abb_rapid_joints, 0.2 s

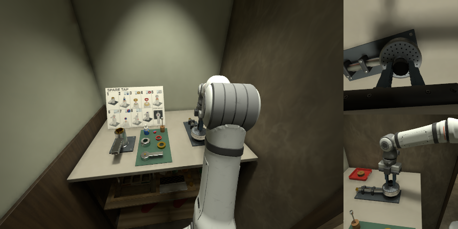R joints 29 14 94 0 72 -95, 496 -239 956, 0 1 -100, -92 40 1, 30. Torso joints 312. Base. Camera 9 119 1369, 82 -29 -49, -34 -94 0
MoveAbsJ [29.0,14.5,94.0,0.5,72.0,-95.4], vmax, fine, tool0;
g_MoveTo 30.4;
Set_torso [312.2];
Set_base [0.0,0.0,0.0];

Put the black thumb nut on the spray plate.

MoveAbsJ [29.1,14.6,93.9,0.8,72.3,-71.7], vmax, fine, tool0;
g_MoveTo 0.0;
Set_base [0.1,0.0,0.0];
